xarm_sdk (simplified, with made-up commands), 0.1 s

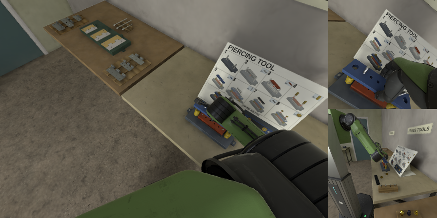R 332 -370 125, 0 0 -100, 43 -90 0, 42, tips 15 18 124, 24 75 125, 7 75 125, -10 43 56. Base. Camera 114 -26 732, 48 -19 -86, -37 -93 0
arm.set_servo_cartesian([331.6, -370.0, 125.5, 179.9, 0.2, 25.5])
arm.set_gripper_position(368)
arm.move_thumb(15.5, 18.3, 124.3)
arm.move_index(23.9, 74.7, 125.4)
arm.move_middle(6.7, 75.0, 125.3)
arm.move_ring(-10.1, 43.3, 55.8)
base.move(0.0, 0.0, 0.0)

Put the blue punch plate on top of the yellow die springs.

arm.set_servo_cartesian([331.0, -368.9, 113.3, 180.0, 0.2, 25.5])
arm.set_gripper_position(239)
arm.move_thumb(20.0, 59.4, 109.2)
arm.move_index(21.6, 53.0, 119.7)
arm.move_middle(5.3, 55.3, 118.2)
arm.move_ring(-10.1, 43.4, 55.8)
